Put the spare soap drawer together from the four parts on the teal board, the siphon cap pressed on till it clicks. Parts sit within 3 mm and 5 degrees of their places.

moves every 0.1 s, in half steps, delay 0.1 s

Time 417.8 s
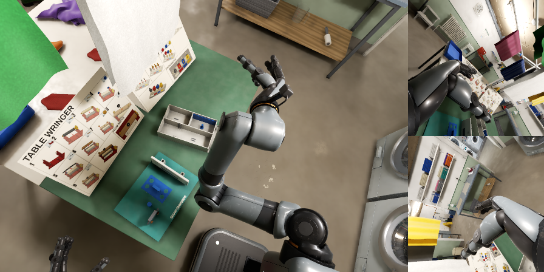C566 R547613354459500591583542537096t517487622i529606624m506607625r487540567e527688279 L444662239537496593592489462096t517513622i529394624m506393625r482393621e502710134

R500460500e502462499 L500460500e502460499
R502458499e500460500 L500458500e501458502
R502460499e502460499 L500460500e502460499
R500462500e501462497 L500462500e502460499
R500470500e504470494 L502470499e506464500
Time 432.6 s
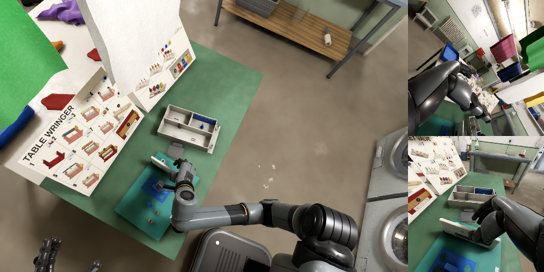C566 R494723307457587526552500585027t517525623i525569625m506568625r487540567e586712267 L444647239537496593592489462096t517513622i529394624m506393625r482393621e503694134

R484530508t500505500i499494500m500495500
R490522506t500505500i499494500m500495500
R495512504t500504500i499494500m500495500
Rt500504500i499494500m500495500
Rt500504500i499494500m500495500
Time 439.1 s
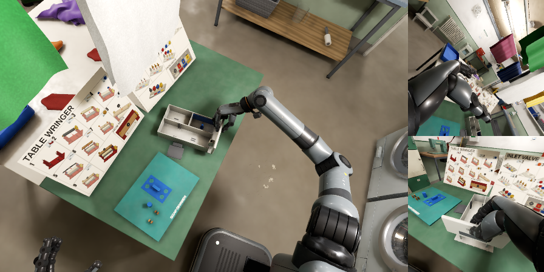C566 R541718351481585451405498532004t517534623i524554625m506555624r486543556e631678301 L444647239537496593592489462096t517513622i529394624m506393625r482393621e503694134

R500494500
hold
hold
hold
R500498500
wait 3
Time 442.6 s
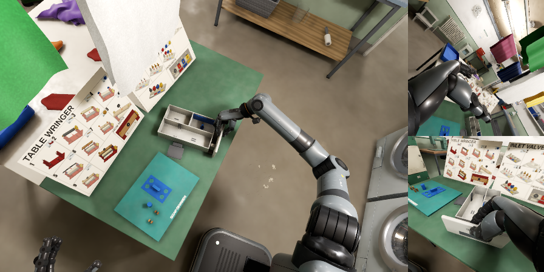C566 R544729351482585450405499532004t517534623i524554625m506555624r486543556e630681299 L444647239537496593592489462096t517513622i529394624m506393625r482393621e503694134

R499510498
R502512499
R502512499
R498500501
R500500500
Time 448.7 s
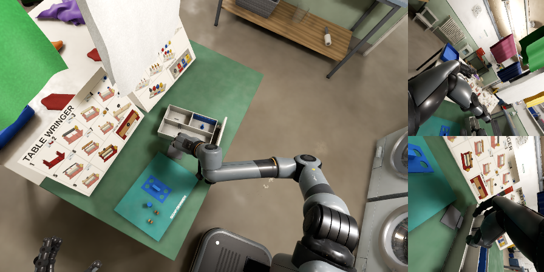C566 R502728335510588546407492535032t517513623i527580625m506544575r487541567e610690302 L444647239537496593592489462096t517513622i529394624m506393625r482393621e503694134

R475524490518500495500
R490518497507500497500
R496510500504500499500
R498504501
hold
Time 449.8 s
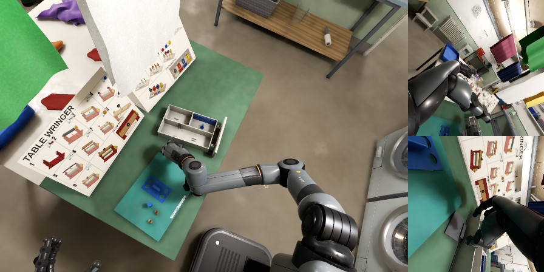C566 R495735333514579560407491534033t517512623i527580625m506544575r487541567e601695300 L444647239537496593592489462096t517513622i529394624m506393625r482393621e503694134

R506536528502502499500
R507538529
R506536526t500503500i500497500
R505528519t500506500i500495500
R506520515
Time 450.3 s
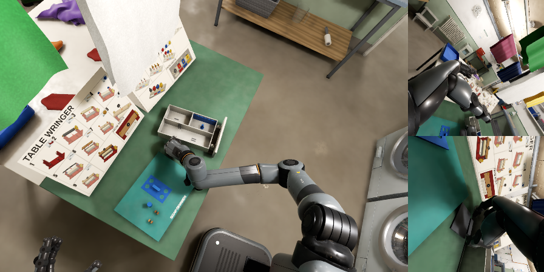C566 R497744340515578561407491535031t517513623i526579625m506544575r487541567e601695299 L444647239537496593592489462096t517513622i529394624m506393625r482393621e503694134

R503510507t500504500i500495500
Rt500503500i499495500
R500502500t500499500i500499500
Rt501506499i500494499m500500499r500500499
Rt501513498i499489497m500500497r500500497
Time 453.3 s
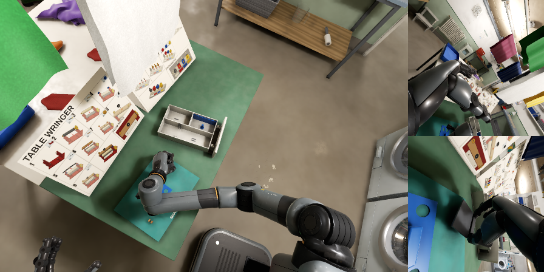C566 R491738319555579527469489594024t516519623i526573625m506545563r486543557e563703279 L444647239537496593592489462096t517513622i529394624m506393625r482393621e503694134

R499506498
hold
R500500500
hold
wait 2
R500502500499500503500
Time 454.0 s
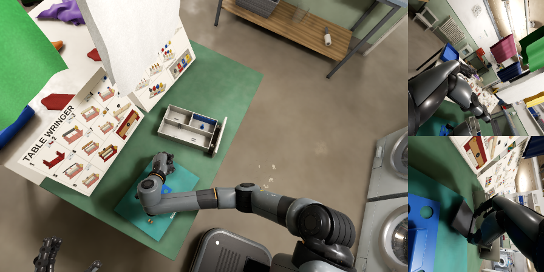C566 R491739319555579527470489595024t517518623i526573625m506545563r486543557e562703279 L444647239537496593592489462096t517513622i529394624m506393625r482393621e503694134

R500506500
R499510498499500503500
R499512498498500505500
R500510500
R500510500499498503500
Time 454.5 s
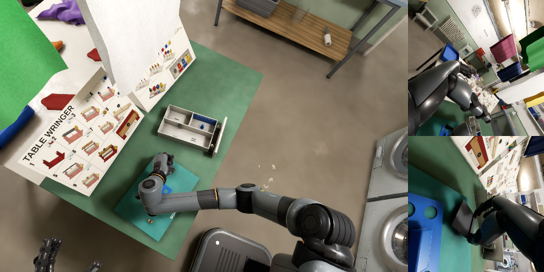C566 R490742319553581526470489595024t517518623i526573625m506545563r486543557e562703278 L444647239537496593592489462096t517513622i529394624m506393625r482393621e503694134

R500510500
R502512499
R502512499
R500500500t501509499i499492498
Ri499491498
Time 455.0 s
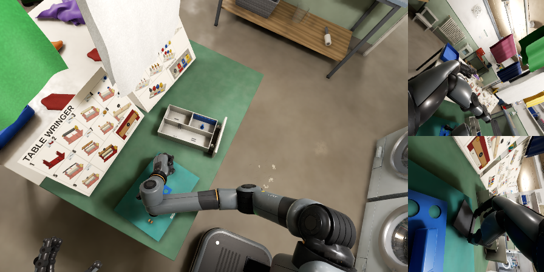C566 R490743319552581526469489595024t516519623i526574625m506545563r486543557e563703278 L444647239537496593592489462096t517513622i529394624m506393625r482393621e503694134

Rt502509499
hold
Rt502510499
hold
Rt501508499i499493499
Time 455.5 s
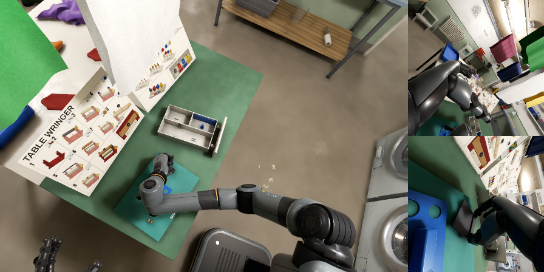C566 R490743319552581526469490595024t516518623i526573625m506545563r486543557e563704278 L444647239537496593592489462096t517513622i529394624m506393625r482393621e503694134

Rt501503500i500497500
Rt500499500i500501500
R502500499
Rt500498500i500501500
Rt500498500i500502500
Rt500495500i500505500m500500501
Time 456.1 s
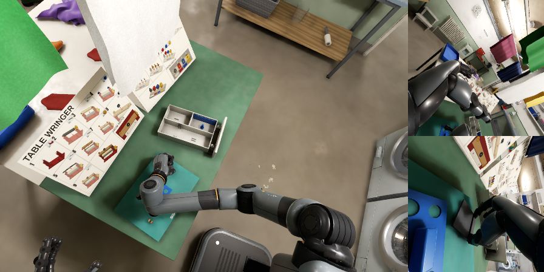C566 R490743319552581526469490595027t516517623i526575625m506545563r486543557e563704278 L444647239537496593592489462096t517513622i529394624m506393625r482393621e503694134

Rt501494500i501507500m500499505r500499505
Rm500498507
Rm500499508r500499505
Rt501497500m500500506r500499505
Rm500501504r500499505
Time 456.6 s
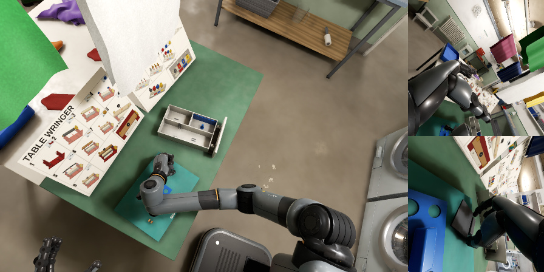C566 R490743319552581526469490595035t516511623i527582625m506543570r487541562e563704278 L444647239537496593592489462096t517513622i529394624m506393625r482393621e503694134

R500500500t501497500i500501500
R500498500498500505500t501497500m500500501
R503496501495502510500i500501500m500500501
R503492503492502518500t501498500
R503490503489500526500t500501500
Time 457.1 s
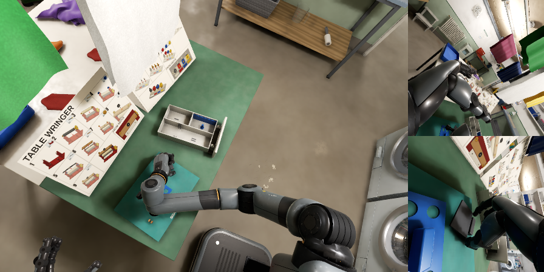C566 R490743319549584524470490595039t517508623i527583625m506544574r487540566e564704278 L444647239537496593592489462096t517513622i529394624m506393625r482393621e503694134

R505486502485500534500
R508484503483500539500
R508484505484502541500
R508484505482502541500
R510486505482500541500
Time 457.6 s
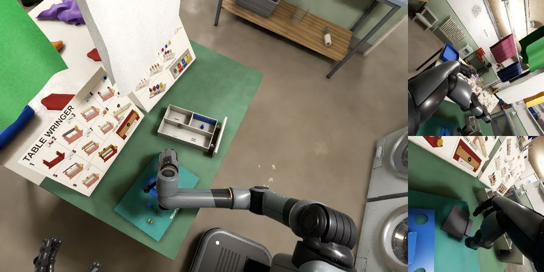C566 R491740319521597511473495596038t517509623i527583625m506544575r487540566e576708277 L444647239537496593592489462096t517513622i529394624m506393625r482393621e503694134

R513490506482500541500
R516494507481500540500
R518496508482500541500
R519498510482502541500
R521500509482502541500e561502474
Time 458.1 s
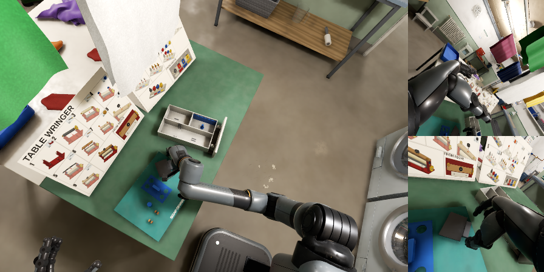C566 R493738319483598492473503596038t517509623i527583625m506544575r487540566e592711271 L444647239537496593592489462096t517513622i529394624m506393625r482393621e503694134

R520502507482500541500
R519502510482500541500
R516502509483502539500
R516500507487502533500
R512500504490500523500
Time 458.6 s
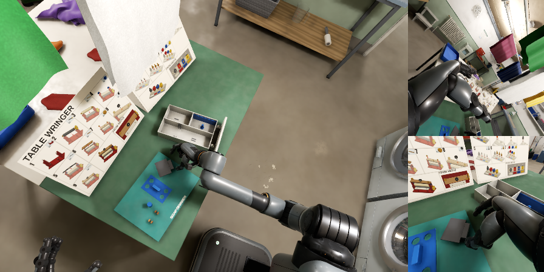C566 R496737321448582476472509595038t517509623i527583625m506544575r487540566e606711264 L444647239537496593592489462096t517513622i529394624m506393625r482393621e503694134

R508500503493500516500
R503500503497500510500
hold
hold
hold
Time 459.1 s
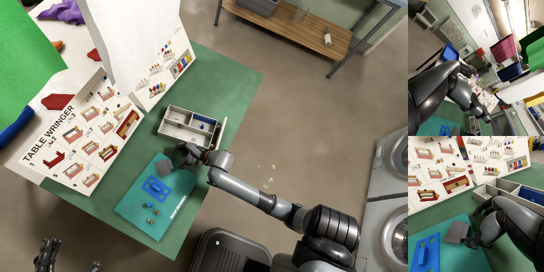C566 R498737322437573472470511595038t517509623i527583625m506544575r487540566e610710262 L444647239537496593592489462096t517513622i529394624m506393625r482393621e503694134

hold
R496510495499500498500i500501500
R492518490
R484528487e498500507
R479532485t500502500i500497500e500498517
R480528488t500504500i500495500e494500511
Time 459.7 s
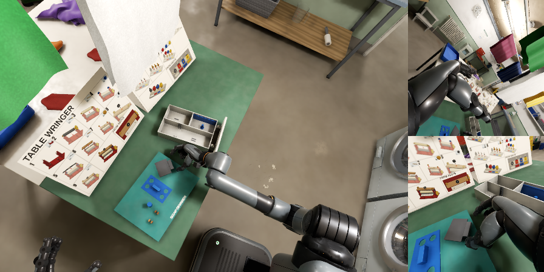C566 R496741320438573472470511595039t517509623i527584625m506544575r487540566e609711262 L444647239537496593592489462096t517513622i529394624m506393625r482393621e503694134

R484520491t500504500e487502501
R490510495t500503500i500495500e491502499
Rt500503500i500495500e496500500
Rt500503500i500495500
Rt500504500i500495500
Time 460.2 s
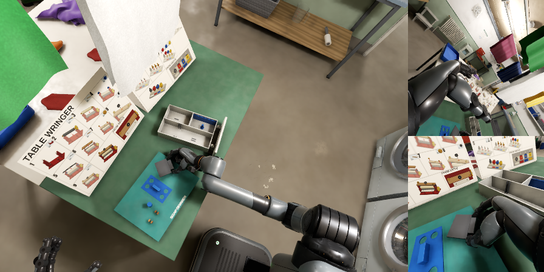C566 R492745318438573472470511595031t517513623i526577625m506544575r487540566e608711263 L444647239537496593592489462096t517513622i529394624m506393625r482393621e503694134

Rt500504500i500495500
Rt500504500i500495500
Rt500503500i500496499
Rt500509499i499491498m500500498r500500498
Rt501515498i499486497m500500497r500500497
Rt501516497i499485496m500500497
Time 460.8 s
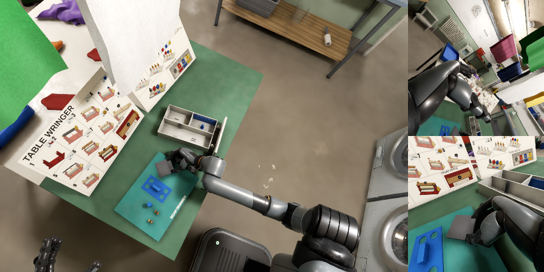C566 R492745318438573472470511595025t517516624i526572625m506544574r487540566e608711263 L444647239537496593592489462096t517513622i529394624m506393625r482393621e503694134

R500498500t501514498i499488497m500500497r500500497
R500486500t502516497i499486496m500500497r500500497
R501468502499498498500t502513498i499488497m500500497
R500440504502492495500t503508499i500493499m500500497r500500497
R499420509505484492500t503506499i500494499m500500497
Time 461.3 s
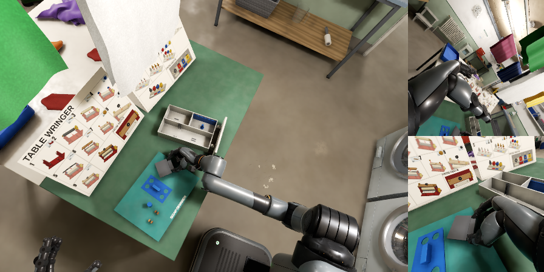C566 R492742318439574472470512595024t515518623i526572625m506544569r487541561e608711264 L444647239537496593592489462096t517513622i529394624m506393625r482393621e503694134

R498420516509472486500i499493499m500500497r500501497
R497432520514462482500t501509499i499491498m500500497
R497448525519454478500t501511499i499489498m500500497r500501498
R497464527522450479500t501513498i499488497m500501498r500501499
R497476527523450481500t502514498i499486497r500501499
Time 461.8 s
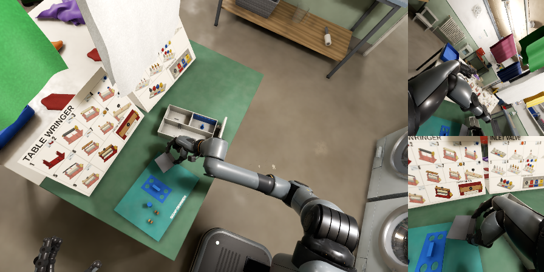C566 R493724322459585466446507584024t516517623i526572625m506544565r487542558e608704284 L444647239537496593592489462096t517513622i529394624m506393625r482393621e503694134

R499482524525452482500t503516497i499485496
R499484524528452485500
R499484524530450488500
R500486523529452491500
R502486523529452493500
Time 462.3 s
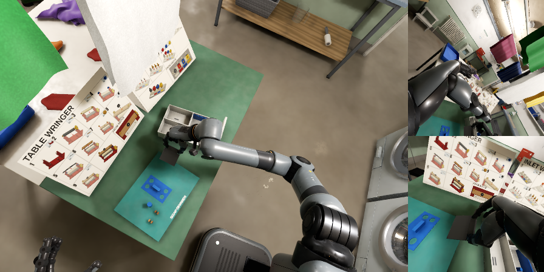C566 R493720330487596477415501552024t516518623i526572625m506545563r486543557e606691303 L444647239537496593592489462096t517513622i529394624m506393625r482393621e503694134

R502486523531452497500
R502486521532452500500
R503488520531452503500
R504488522530450506500
R507488523531450507500
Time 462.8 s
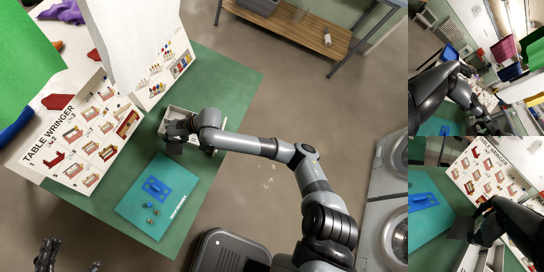C566 R494717337494600502401494509024t516518623i526572625m506545563r486543557e607681310 L444647239537496593592489462096t517513622i529394624m506393625r482393621e503694134

R508488525530452510500
R508488525528452513500
R508488525527452515500
R508488525524452518500
R510490526523450521500
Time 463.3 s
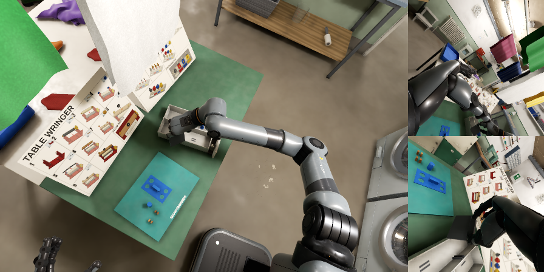C566 R495713344478595522408488462024t516518623i526572625m506545563r486543557e610675313 L444647239537496593592489462096t517513622i529394624m506393625r482393621e503694134

R510490526522450524500e495514493
R508492527520452524500e484522493
R507494529518452525500
R509496529515452527500
R508502525511460524500
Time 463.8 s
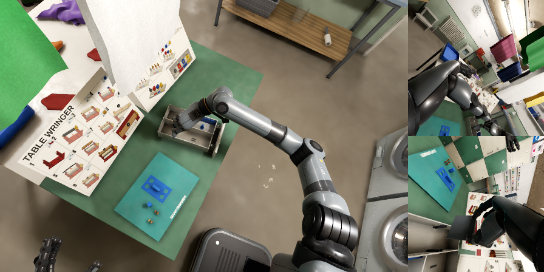C566 R497710351447582522438481423024t516518623i526572625m506545563r486543557e608678312 L444647239537496593592489462096t517513622i529394624m506393625r482393621e503694134

R505514519507468519500
R502520512504480511500t504513498i499487497
R500522504t503507499i499492498
R500518500502498499500t503506500i499494499
R502510499
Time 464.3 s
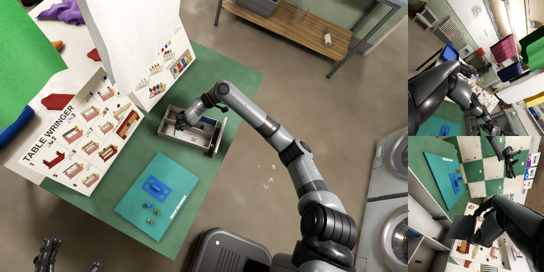C566 R497713355431572512462478410025t517517623i526572625m506545563r486543557e600681312 L444647239537496593592489462096t517513622i529394624m506393625r482393621e503694134

R501502502500500500500
R501500502t500507499
R500500500
hold
hold
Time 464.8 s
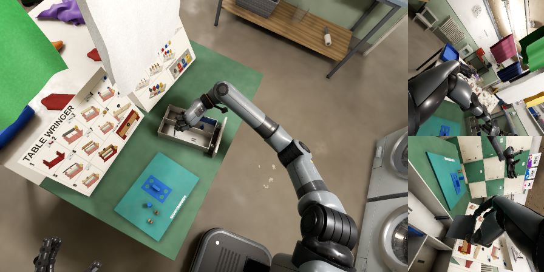C566 R497715356431572511463479410025t518517624i526572625m506545563r486543557e600681312 L444647239537496593592489462096t517513622i529394624m506393625r482393621e503694134

hold
R500504500502500499500
R501506502504500499500
R503506501503500497500
R503506501503502497500
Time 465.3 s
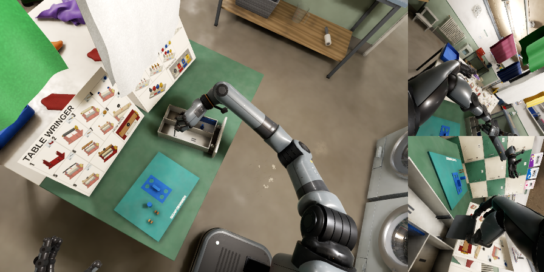C566 R497716356432572513463481409025t517517623i526572625m506545563r486543557e600681312 L444647239537496593592489462096t517513622i529394624m506393625r482393621e503694134

R501508502
R500510500502500499500
R500510500
R501510502
R501506504
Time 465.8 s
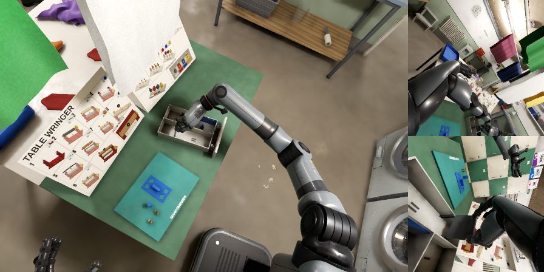C566 R497718356433573514462482409025t517517623i526572625m506545563r486543557e600682312 L444647239537496593592489462096t517513622i529394624m506393625r482393621e503694134

R502502506
R502500506
R501500502504500499500
R499502496507500497500
R499504492511500496500
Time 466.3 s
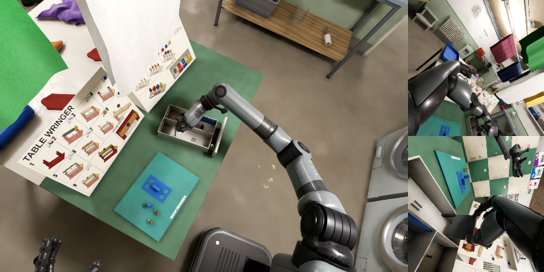C566 R498719357433573515462484409025t517517623i526573625m506545563r486543557e599682312 L444647239537496593592489462096t517513622i529394624m506393625r482393621e503694134

R499506492513500495500
R497506493510500498500
R498510494506500500500
R499512496
R501512497
